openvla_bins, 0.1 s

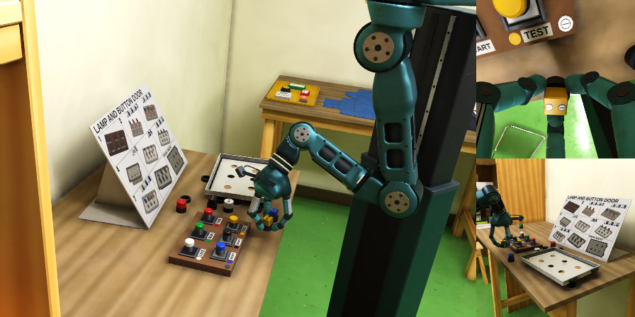R 75 166 1211, -9 90 42, 85 -15 51, 23, tips 0 -19 152, 17 10 152, -18 10 151. Base. Camera 696, 9 -90 -42

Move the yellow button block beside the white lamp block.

128 127 128 128 128 128 14 128 128 128 128 128 128 128 128 128 128 128 128
